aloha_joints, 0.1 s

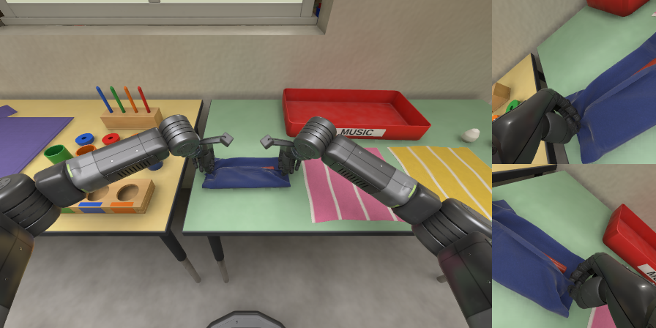R joints 66 32 -59 98 44 -84 53, 556 -120 21, -14 6 -99, 99 4 -14, 0, tips 15 45 122, 21 56 125, 4 55 124, -13 52 122, -27 54 109. L joints 78 35 -76 96 51 -76 60, 565 118 20, -14 -6 -99, -99 3 14, 0, tips 15 -44 123, 21 -57 125, 4 -54 124, -13 -51 122, -27 -54 109. Torso joints 207. Base. Head 0 40. Camera 142 0 512, 68 0 -74, 0 -100 0
[1.354, 0.609, -1.321, 1.669, 0.893, -1.319, 1.048, 0.00, 0.015, -0.044, 0.123, 0.021, -0.057, 0.125, 0.004, -0.054, 0.124, -0.013, -0.051, 0.122, -0.027, -0.054, 0.109, 1.145, 0.557, -1.032, 1.707, 0.759, -1.472, 0.920, 0.00, 0.015, 0.045, 0.122, 0.021, 0.056, 0.125, 0.004, 0.055, 0.124, -0.013, 0.052, 0.122, -0.027, 0.054, 0.109, 0.207, 0.000, 0.000, 0.000, 0.001, 0.698]

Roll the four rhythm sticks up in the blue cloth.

[1.364, 0.610, -1.315, 1.675, 0.903, -1.332, 1.045, 0.00, 0.016, -0.051, 0.120, 0.020, -0.050, 0.123, 0.004, -0.054, 0.124, -0.013, -0.052, 0.122, -0.027, -0.054, 0.109, 1.155, 0.558, -1.020, 1.709, 0.776, -1.482, 0.917, 0.00, 0.016, 0.050, 0.120, 0.020, 0.051, 0.123, 0.004, 0.054, 0.124, -0.013, 0.053, 0.122, -0.027, 0.054, 0.109, 0.207, 0.000, 0.000, 0.000, 0.002, 0.698]
